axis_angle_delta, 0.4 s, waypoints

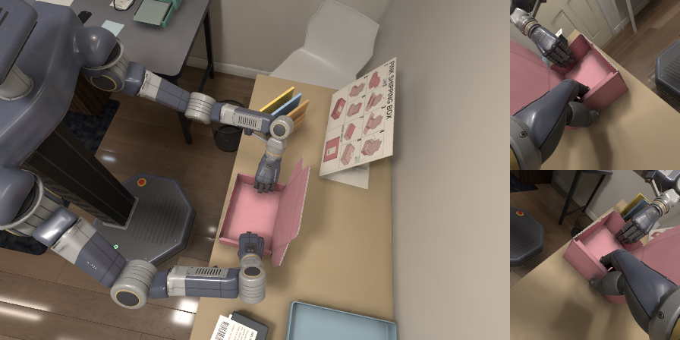R 568 -154 814, 0 -1 -100, -17 99 -1, 3, tips 16 48 123, 20 67 124, 4 65 123, -11 62 120, -28 68 109. L 576 100 808, 0 1 -100, 12 99 1, 4, tips 15 -48 121, 21 -66 124, 4 -66 122, -12 -65 121, -28 -70 109. Base. Camera 564 -302 1753, -2 42 -91, 98 19 7

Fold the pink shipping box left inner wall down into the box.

right position: 0.2 0.4 0.0; rotation: 0.73 0.13 0.67 0.5; gripper: 0.0; thumb: -0.1 3.0 -1.8; index: 0.0 -2.1 -0.8; middle: 0.0 -0.5 -0.2; ring: -0.1 -0.2 -0.1; little: 0.0 0.1 0.0
left position: 0.2 -0.4 0.1; rotation: -0.84 -0.02 -0.54 0.4; gripper: 0.0; thumb: 0.4 -2.7 -1.5; index: -0.1 1.7 -0.6; middle: 0.0 0.6 -0.2; ring: 0.0 0.1 0.0; little: 0.0 0.1 0.0
base: 0.0 0.0 0.0
